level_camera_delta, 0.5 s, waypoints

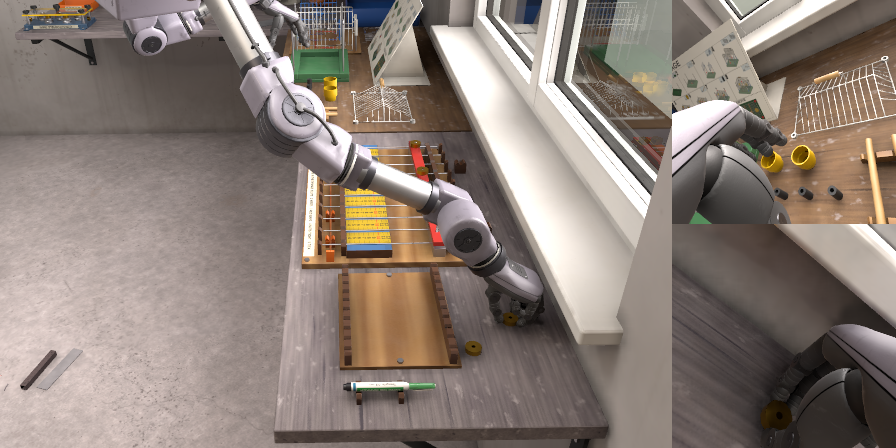R 299 741 860, 0 100 0, 100 0 1, 20, tips 15 28 124, 22 63 125, 5 62 126, -12 41 58, -27 39 53. L -150 553 1863, 0 100 0, -86 0 -50, 96, tips 15 12 123, 26 -105 124, 5 -106 125, -16 -106 122, -40 -102 103. Base. Camera 743, -1 53 85, 100 1 0

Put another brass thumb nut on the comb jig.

R434432483499496500486t501515496i499493498m500492497r500501498l500501498 L500500500t500500500i500500500m500500500 B500500500
